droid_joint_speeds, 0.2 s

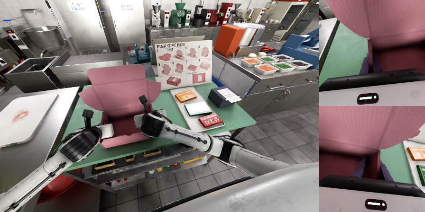R joints 33 15 -57 114 -7 -97 56, 528 -69 31, 75 -7 -66, -4 -100 7, 44. L joints 30 38 -54 123 4 -79 60, 532 156 20, 78 -3 -63, -4 -100 0, 9. Torso joints 357. Base. Head -15 46. Camera 147 -21 477, 67 -19 -72, -27 -96 0

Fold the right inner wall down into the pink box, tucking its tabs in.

[0.03, 0.07, 0.01, 0.02, 0.06, -0.07, -0.13, 0.87, 0.00, 0.00, 0.00, 0.00, 0.00, 0.00, 0.00, 0.96, 0.000, 0.000, 0.000, 0.00, 0.00, 0.00]
